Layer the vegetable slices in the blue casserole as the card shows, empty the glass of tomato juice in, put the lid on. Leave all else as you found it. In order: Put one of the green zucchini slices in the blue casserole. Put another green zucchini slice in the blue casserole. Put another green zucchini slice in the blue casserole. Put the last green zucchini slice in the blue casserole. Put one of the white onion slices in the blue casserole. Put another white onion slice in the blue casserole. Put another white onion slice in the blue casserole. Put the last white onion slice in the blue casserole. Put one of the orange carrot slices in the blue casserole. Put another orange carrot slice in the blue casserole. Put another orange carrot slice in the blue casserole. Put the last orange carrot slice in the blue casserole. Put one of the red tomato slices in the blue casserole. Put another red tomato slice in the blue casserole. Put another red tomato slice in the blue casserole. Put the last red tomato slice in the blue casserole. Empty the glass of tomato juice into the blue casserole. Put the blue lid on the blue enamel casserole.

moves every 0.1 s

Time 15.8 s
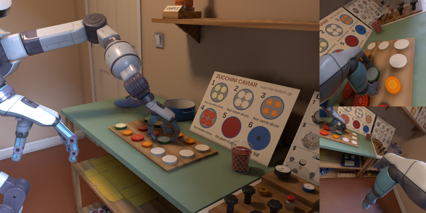C518 R424587423500600500600500509119t521486652i530630654m506630655e310465393 L503627531501600500402501520038t522482644i522403645m509445593e421520625

L501507502t500497499i500502500m500500499
Lt501493498i501506499m500500496
Lt500499498i501501498m500501500
Lt500498498i500500499m500500501
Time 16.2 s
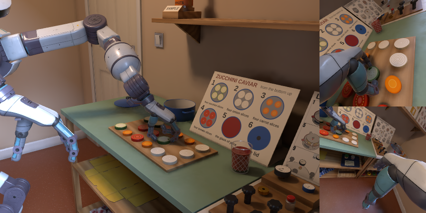C518 R424587422500600500600500509119t521486652i530630654m506630655e310465393 L503628532501600500402501520034t523480640i523404643m509446592e421521625

Lt500495499i500504500m500500499
Lt500494499i500505500m500500496
L500502500t500497499i500503499
Lt501497499i501503499m500500496
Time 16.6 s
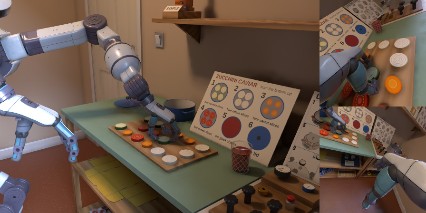C518 R424587423500600500600500509119t521486652i530630654m506630655e310465393 L503628532502600500402502520032t523478640i523405643m509446588e421521625

Li500503499m500500496
Lt500498500i500502500m500500496
Lm500500496
Lt500498499i500502499
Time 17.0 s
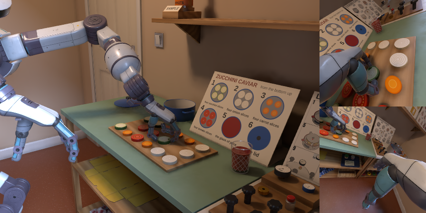C518 R424587423500600500600500509119t521486652i530630654m506630655e310465393 L503628532502600500402502520033t523478640i523405643m509446583e421522625

Lm500499498
L500499500m500499500
L500496500
L500491500i500502500m500500501e498493501
L500487500e498489499
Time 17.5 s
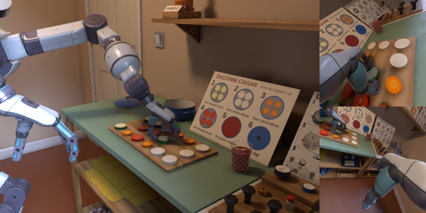C518 R424587423500600500600500509119t521486652i530630654m506630655e310465393 L503627532502600500402502520033t523478639i523405642m509445583e421520625

L500484500
L500483501500499500500m500500501
L501480505501497500500
L502474510502495501500e494481502
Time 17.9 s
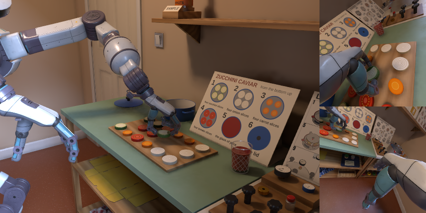C518 R424587422500600500600500509119t521486652i530630654m506630655e310465393 L503620533502600500402502518033t523478639i523405642m509445584e419516626

L504469519504490501500e493475499
L504468527506485502500e492473498
L506471533508483502500t500499500e494484502
L507477536508483502500e497496505
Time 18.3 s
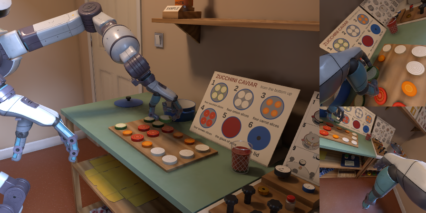C518 R424587422500600500600500509119t521486652i530630654m506630655e310465393 L505607543499600508400499500033t523478639i523405642m509445584e416507627

L508485540508482502500
L508491542509482502500
L508495544509482502500
L508498545509482501500e501504501
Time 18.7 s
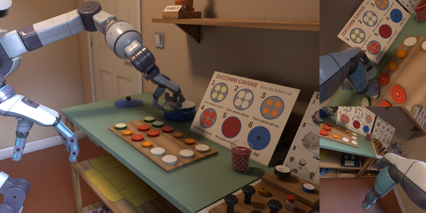C518 R424587423500600500600500509119t521486652i530630654m506630655e310465393 L508602561493598517404498474033t523478639i523405642m509445584e416506628

L509500546509483501500e502512505
L510502547509483502500e504511500
L509503548509482502500e504507496
L509502547509482502500e503504494
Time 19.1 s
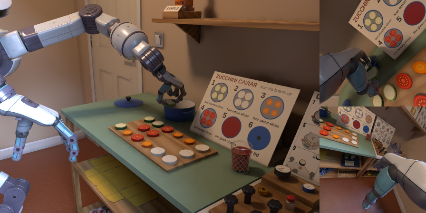C518 R424586423500600500600500509119t521486652i530630654m506630655e310465393 L512602581486596526413501450033t523478639i523405642m509445584e416509629

L509501546509482502500e504508494
L509500546509483501500e507520499
L509502547509483501500e507522499
L509505548508482502500e507519494
